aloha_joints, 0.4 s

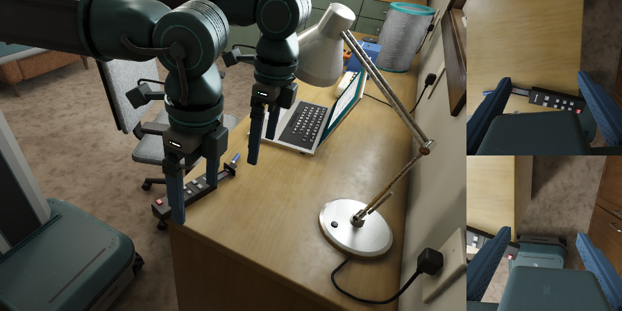R joints -14 147 150 0 -90 14, 727 3 223, 0 0 -100, 0 -100 0, 80. L joints 1 137 171 0 -90 1, 760 180 223, 0 0 -100, 3 -100 0, 80. Torso joints 724. Camera 905 -252 561, -33 70 -63, 88 47 6
[0.014, 0.137, 0.171, 0.000, -1.572, 0.017, 1.00, -0.251, 0.147, 0.150, 0.000, -1.570, 0.252, 1.00, 0.724]

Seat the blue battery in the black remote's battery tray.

[0.074, 0.088, 0.122, 0.001, -1.571, 0.079, 1.00, -0.251, 0.147, 0.151, 0.000, -1.570, 0.252, 1.00, 0.724]
